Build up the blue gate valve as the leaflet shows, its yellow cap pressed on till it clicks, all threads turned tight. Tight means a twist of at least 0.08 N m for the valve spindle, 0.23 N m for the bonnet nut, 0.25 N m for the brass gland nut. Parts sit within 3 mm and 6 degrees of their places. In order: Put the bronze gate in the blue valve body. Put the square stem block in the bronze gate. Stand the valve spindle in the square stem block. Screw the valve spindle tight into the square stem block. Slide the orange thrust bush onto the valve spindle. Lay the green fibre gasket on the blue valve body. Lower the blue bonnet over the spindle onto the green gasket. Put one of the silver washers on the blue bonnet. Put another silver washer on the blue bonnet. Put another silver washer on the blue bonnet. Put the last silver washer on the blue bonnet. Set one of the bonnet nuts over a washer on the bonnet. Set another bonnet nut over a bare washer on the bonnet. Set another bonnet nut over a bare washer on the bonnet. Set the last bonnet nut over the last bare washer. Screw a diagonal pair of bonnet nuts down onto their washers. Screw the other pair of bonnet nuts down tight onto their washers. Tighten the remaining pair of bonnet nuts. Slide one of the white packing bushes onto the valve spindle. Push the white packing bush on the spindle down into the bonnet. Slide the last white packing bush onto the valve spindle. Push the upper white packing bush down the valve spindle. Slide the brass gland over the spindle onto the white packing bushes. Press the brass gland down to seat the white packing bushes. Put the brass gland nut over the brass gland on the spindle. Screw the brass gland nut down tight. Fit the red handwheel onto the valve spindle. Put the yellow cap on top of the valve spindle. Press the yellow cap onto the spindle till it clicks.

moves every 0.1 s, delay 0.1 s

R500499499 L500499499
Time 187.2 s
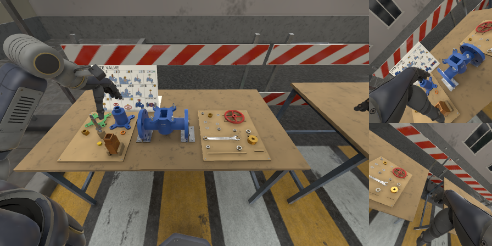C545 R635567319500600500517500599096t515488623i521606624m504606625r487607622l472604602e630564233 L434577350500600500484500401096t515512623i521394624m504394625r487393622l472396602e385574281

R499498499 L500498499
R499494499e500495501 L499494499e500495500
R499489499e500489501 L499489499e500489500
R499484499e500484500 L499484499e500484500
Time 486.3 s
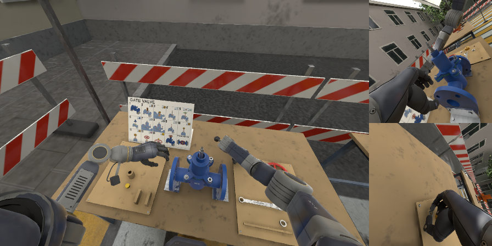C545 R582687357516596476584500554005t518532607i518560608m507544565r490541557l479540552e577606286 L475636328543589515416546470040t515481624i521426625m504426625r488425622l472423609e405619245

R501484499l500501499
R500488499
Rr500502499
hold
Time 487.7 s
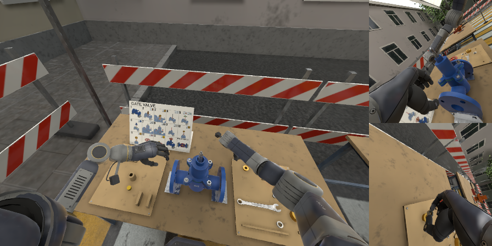C545 R582679357516596476584500554005t518532607i518560608m507545563r490543556l478542551e581605285 L475635328543589515416545470040t515481624i521426625m504426625r488425622l472423609e405619245

R500481499e497480501 L500481499e500480501
R500485499e495480502 L500485499e502481500
R500493499e495487502 Le502488500
hold
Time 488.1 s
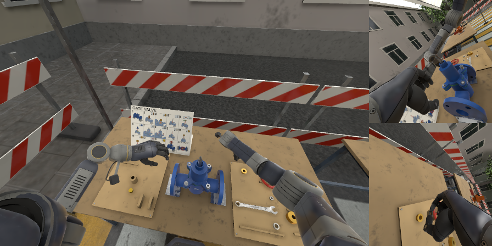C545 R582679357516596476584500554005t518532607i518560608m507545563r490543556l478542551e581605285 L475635328543589515416545470040t515481624i521426625m504426625r488425622l472423609e405619245

L501499499
R501498499
hold
R500498498500499500500
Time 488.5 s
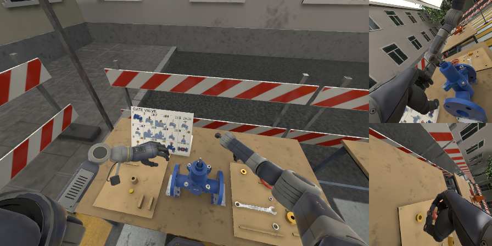C545 R582680357516596476584500554005t518532607i518560608m507545563r490543556l478542551e580605285 L476636328543589515416545470040t515481624i521426625m504426625r488425622l472423609e405619245

R499495494500494500500
R499492489500488500500
R498487483500480500500
R497482477500474500500
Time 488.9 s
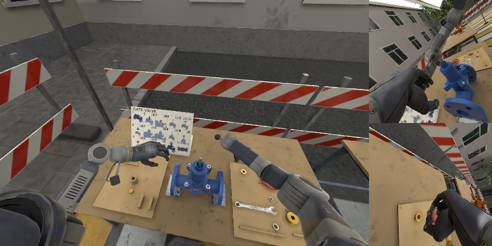C545 R582678355518596477579500562005t518532607i518560608m507545563r490543556l478542551e585607281 L476636328543589515416546470040t515481624i521426625m504426625r488425622l472423609e405619245

R495480473500471500500t499504498i501494497e538503462
R491480472500470500500t499505497i501493496e536497463
R487479469500469500500t500507497i502492495e532494463
R483479467500469500500t500508496i502490494e530491464
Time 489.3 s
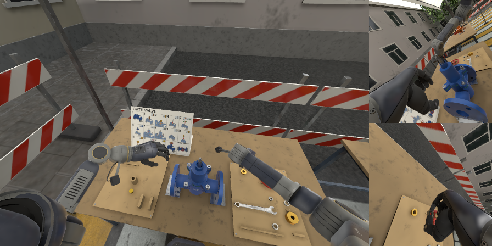C545 R580670344527596487545499589005t518532606i518560608m507545563r490543556l478542551e601608265 L475636328543589515416546470040t515481624i521426625m504426625r488425622l472423609e405619245

R478480464499469500500t500509496i502489494e527487467
R474480461499469501500t501510495i502488493e525482471
R470480459499471501500e522479476
R467482459500473500500e518479483
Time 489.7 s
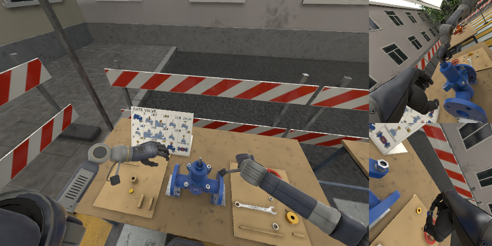C545 R570661329530595501498499600005t517532607i518560608m507545563r490543556l478542551e614603249 L476636328543589515416545470040t515481624i521426625m504426625r488425622l472423609e405619245

R465484460500475500500
R464485461499477500500
R464485462499478500500
R463486464499478501500
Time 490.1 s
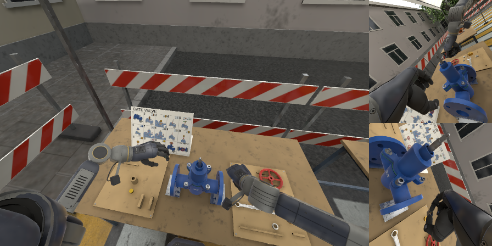C545 R555654312528595512460500592005t518532607i519560608m507545563r490543556l478542551e620595243 L476636328543589515416545470040t515481624i521426625m504426625r488425622l472423609e405619245

R459489469499477501500
R454492476500476500500t500509495i501490494
R450497487500476500500t500505497i501493496m500500499e485501544
R448502499499477500500t500503498i501494497e478503551
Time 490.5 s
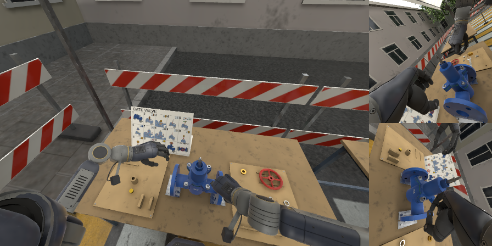C545 R536649299521595521431500572005t518532607i518560608m507545563r490543556l478542551e620593250 L476636328543589515416545470040t515481624i521426625m504426625r488425622l472423609e405619246

R449506510500479500500e472504550
R451509516500481501500t499505497i501493496
R459514522500485501500t500506497i502492496
R468519528500488501500t500507496i502491495
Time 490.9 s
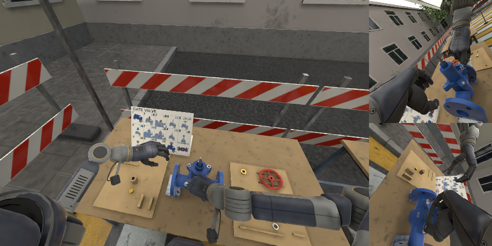C545 R514652302514596526411501545005t518532607i518560608m507545562r490543556l478542551e608594272 L476636328543589515416545470040t515481624i521426625m504426625r488425622l472423609e405619245

R480520528500493501500t500509496i502490495
R491517525501497501500t501510495i502489493
R498512516
R501505507t500509496i501490494
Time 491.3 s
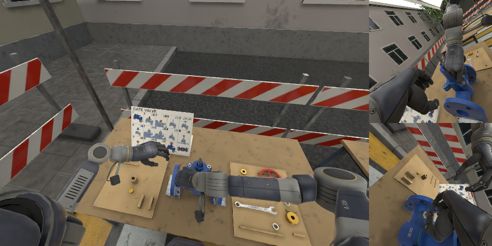C545 R503660314510596527406501534005t518532607i519560608m507545562r490543556l478542551e599593282 L476636328543589515416545470040t515481624i521426625m504426625r488425622l472423609e405619245

R501501502t500508496i501491495
Rt500504498i501494497
Ri501495497
R501500499
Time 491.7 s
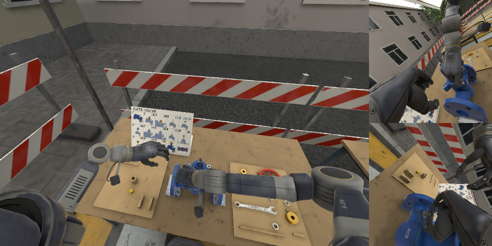C545 R503662316510596528406500534005t518532607i519560608m507545562r490543556l478542551e598593283 L476636328543589515416545470040t515481624i521426625m504426625r488425622l472423609e405619245

hold
hold
hold
hold
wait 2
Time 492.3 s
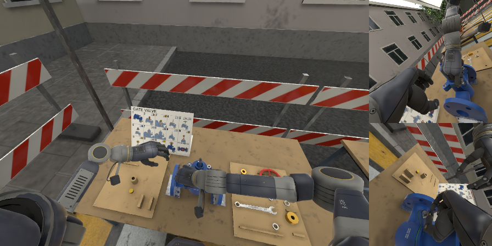C545 R503662316510596528406500534005t518532607i518560607m507545562r490543556l478542551e598593282 L476636328543589515416545470040t515481624i521426625m504426625r488425622l472423609e405619245

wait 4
R501501499
R501502499
R501503499
hold
R500502499
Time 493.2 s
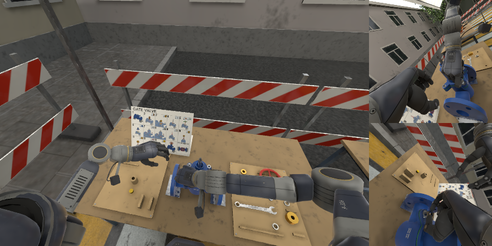C545 R504663316510596528406500534005t518532607i518560607m507545562r490543556l478542551e598594282 L476636328543589515416545470040t515481624i521426625m504426625r488425622l472423609e405619245

R500502499
R500502499
hold
R501501499
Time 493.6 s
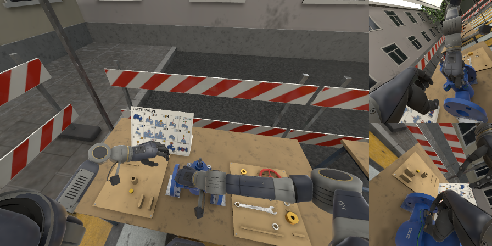C545 R503664316510596528406500534005t518532607i518560607m507545562r490543556l478542551e598595282 L476636328543589515416545470040t515481624i521426625m504426625r488425622l472423609e405619245

R501501498
Rt499503498
Rt499505498i501493497
Rt500506497i502492496
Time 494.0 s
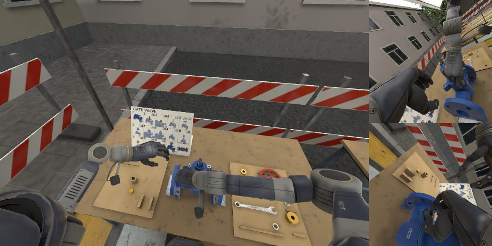C545 R504664316510596528406500534005t518532606i518560607m507545562r490543556l478542551e598595282 L476636328543589515416546470040t515481624i521426625m504426625r488425622l472423609e405619245

Rt500507497i502491496
Rt501508496i502490495
Rt501509495i502489494
Rt501510495i502488494
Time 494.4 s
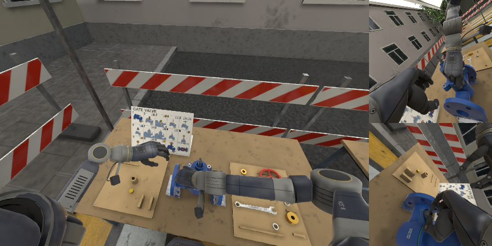C545 R504664316510596528406500534005t517532606i519560607m507545562r490543556l478542551e598595281 L476636328543589515416546470040t515481624i521426625m504426625r488425622l472423609e405619245

hold
Rt501507497i501491496
Rt500503499i500497499
Rt500499500i500501500
Rt500498500i500502500
Rt500496500i500503500
Rt500495500i500504499
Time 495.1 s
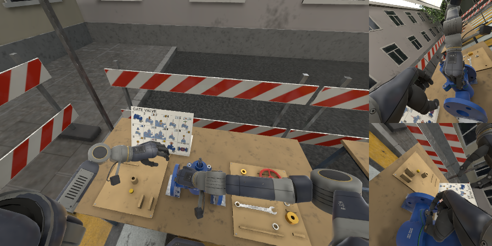C545 R504664316510596528406500534007t517531606i519562608m507545562r490543556l478542551e598595282 L476636328543589515416546470040t515481624i521426625m504426625r488425622l472423609e405619245

Rt500495500i499506500m500499505r500498504l500499504
Rt500497500i498504500m500498507r500499503l500499503
Rm500498508r500498507l501498506
Rm500500506r500499504l500499503
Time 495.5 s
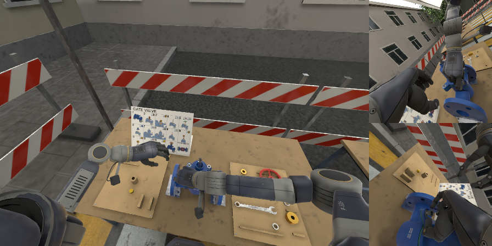C545 R504664316510596528406500534015t517526606i518568607m507543568r490542559l478541554e598595281 L476636328543589515416545470040t515481624i521426625m504426625r488425622l472423609e405619245

R500498500m500501505r500500504l500500503
R500493499r500500502l500500502
R500487499r500500502
R500484499r500500502
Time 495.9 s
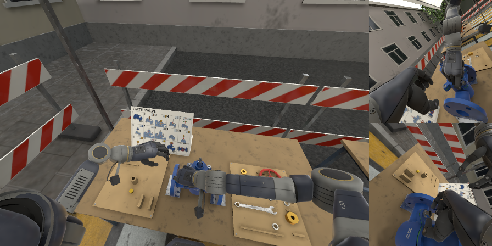C545 R503662316510596528406500534015t517526606i517568607m507544574r490541564l478540558e598594282 L476636328543589515416545470040t515481624i521426625m504426625r488425622l472423609e405619245

R501485499r500500502l501500501e501488506
R500490499r500499501
R500495499
hold
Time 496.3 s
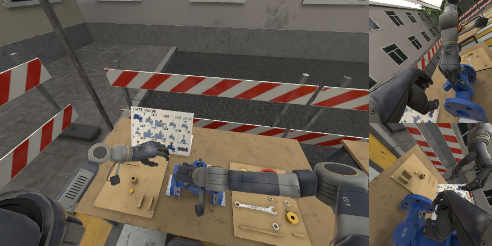C545 R503657316510596528406500534015t517526606i517568607m507544574r490540566l479539559e599590284 L476636328543589515416545470040t515481624i521426625m504426625r488425622l472423609e405619245

R501499499
hold
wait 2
Re500508495
Re501521486
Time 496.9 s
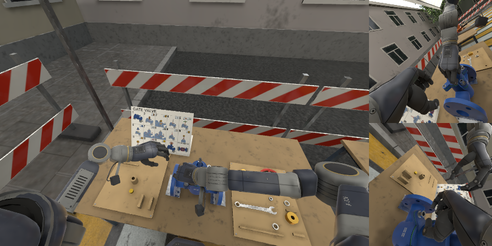C545 R503657316510596528406500534015t517526606i517568607m507544574r490540566l479539559e599590284 L476636328543589515416546470040t515481624i521426625m504426625r488425622l472423609e405619245

Re500530479
Re497533476
Re494533474
Re491532474
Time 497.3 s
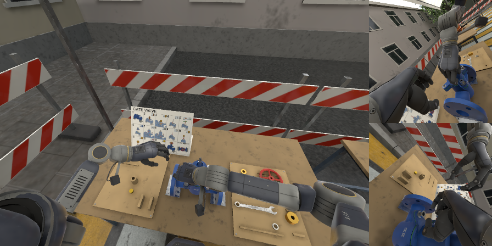C545 R503657316510596528406500534015t517526606i517568607m507544574r490540566l479539559e599602275 L476636328543589515416545470040t515481624i521426625m504426625r488425622l472423609e405619245

Re488531473
Re485530473
Re482528473
Re479526473
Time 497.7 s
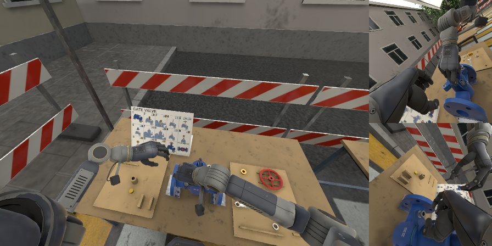C545 R503657316510596528406500534015t517526606i517568607m507544574r490540566l479539559e594616263 L476636328543589515416545470040t515481624i521426625m504426625r488425622l472423609e405619245

Re477524473
Re477520476
hold
hold
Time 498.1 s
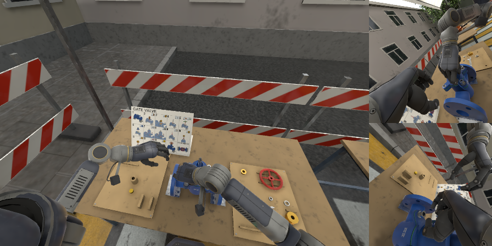C545 R503657316510596528406500534015t517526606i517568607m507544574r490540566l479539559e584626252 L476636328543589515416545470040t515481624i521426625m504426625r488425622l472423609e405619245

hold
R502496489500501500500t500501500
R505492478500502500500
R514489470500505500500
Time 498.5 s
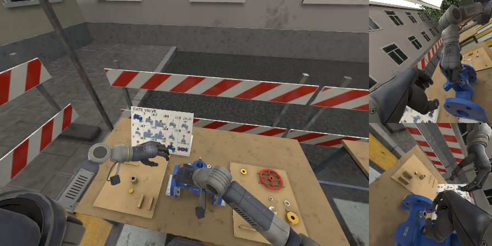C545 R504656313510596528406500535015t517526606i517568607m507544574r490540566l479539559e584627249 L476636328543589515416545470040t515481624i521426625m504426625r488425622l472423609e405619245

R525487467500509499500
R536487472500513500500
R545490479499516500500
R550494484498518500500
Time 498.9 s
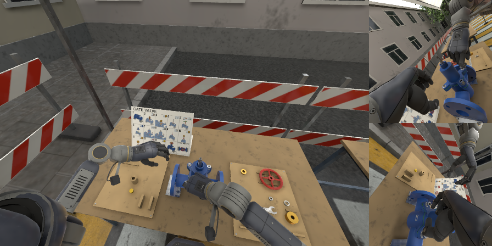C545 R517650301514595526413499549014t517526606i517568607m507544574r490540566l479539559e591626236 L476636328543589515416546470040t515481624i521426625m504426625r488425622l472423609e405619246

R551496487498517500500
R551499491497516501500e530473465
R552503495496514503500e530466468
R552507501496512504500e532459477
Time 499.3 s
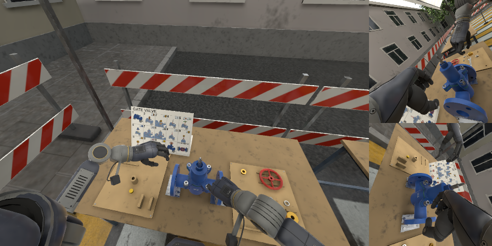C545 R539649296518597519428500570014t517526606i517568607m507544574r490540566l479539559e606614222 L476636328543589515416546470040t515481624i521426625m504426625r488425622l472423609e405619245

R551510507495510505500e526461483
R550512510494508506500
R550513511495508506500
R550513511495508507500
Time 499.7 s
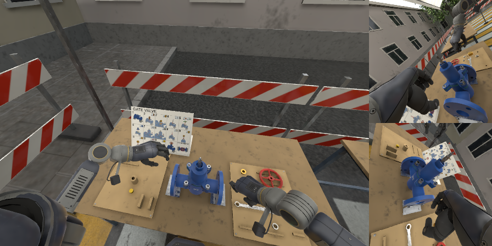C545 R562654299512599508439501579014t517526606i517568607m507544574r490540566l479539559e618597214 L476636328543589515416545470040t515481624i521426625m504426625r488425622l472423609e405619246

R550513510495508507500
R550513511496508507500
R549513511496508507500e504491502
R549512511496508507500e499504501
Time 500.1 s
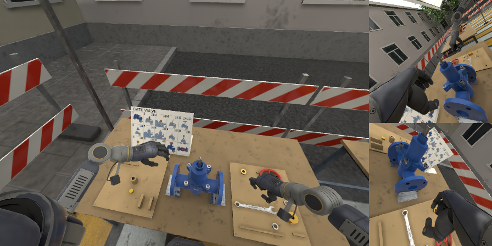C545 R584660304502600500450501586014t517526606i517568607m507544574r490540566l479539559e624584214 L476636328543589515416545470040t515481624i521426625m504426625r488425622l472423609e405619245

R548513510497508508500e497511503
R548514510497508508500
R547515510497507507500
R542522509497506506500
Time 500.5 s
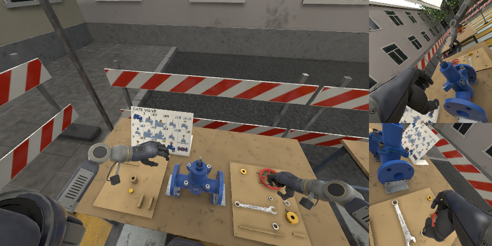C545 R606666309489599495461500592014t517526606i517568607m507544574r490540566l479539559e623588216 L475636328543589515416545470040t515481624i521426625m504426625r488425622l472423609e405619246

R534530507498505505500 L499500499
R521531503499504503500
R509526500
R502516499
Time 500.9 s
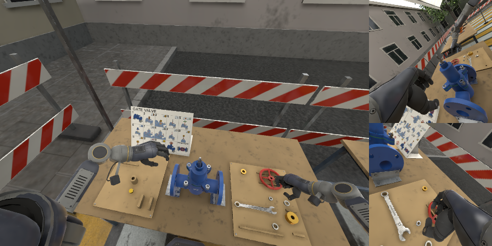C545 R618679312482598494467500594014t517526606i517568607m507544574r490540566l479539559e619598223 L475636328543589515416545470040t515481624i521426625m504426625r488425622l472423609e404619245

R500508499
R500502499500500500500
hold
hold
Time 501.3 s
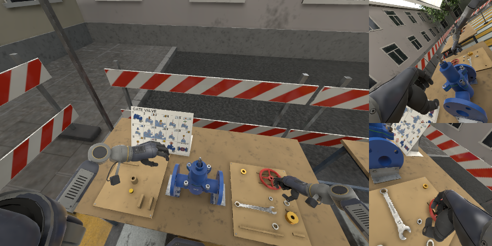C545 R618682312482598494467500594014t517526606i517568607m507544574r490540566l479539559e617601225 L475636328543589515416545470040t515481624i521426625m504426625r488425622l472423609e405619245

hold
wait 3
R498499500
hold
hold
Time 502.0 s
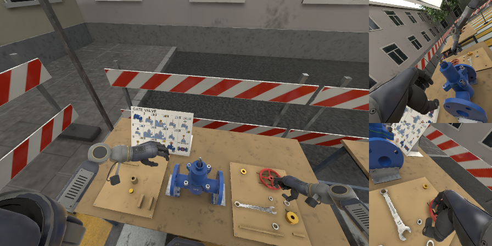C545 R618682312482598494467500594014t517526606i517568607m507544574r490540566l479539559e617601225 L475636328543589515416545470040t515481624i521426625m504426625r488425622l472423609e405619245

hold
R500501499 L499502499
R500508499e500507501 L499508499e500508501
R499516499e501516500 L500516499e500517501
R499522499e500522501 L500522499e501522501
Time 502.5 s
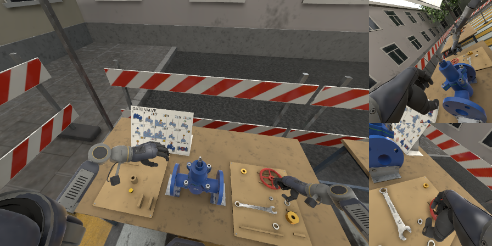C545 R618683312482598494467500594014t517526606i517568607m507544574r490540566l479539559e617600225 L475636328543589515416545470040t515481624i521426625m504426625r488425622l472423609e405618245

R500525500e498524502 L500525499e502522500
R499523500e498523502 L499524499e501521500
R499520499e500520500 L499520499e500520501
R500517499e501519499 L499518499e499520501
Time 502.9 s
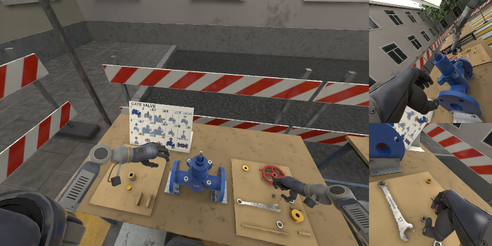C545 R618684312482598494467500594014t517526606i517568607m507544574r490540566l479539559e617601226 L475638328543589515416545470040t515481624i521426625m504426625r488425622l472423609e405619245

R500513499e502517498 L499514499e498519503
R500506499e502509498 Le498511503
hold
hold
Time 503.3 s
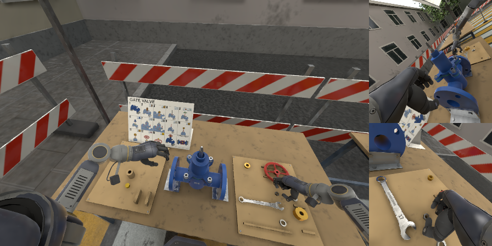C545 R618682312482598494467500594014t517526606i517568607m507544574r490540566l479539559e618601225 L475635328543589515416545470040t515481624i521426625m504426625r488425622l472423609e405619245

hold
hold
hold
Re494509499
Re487518497
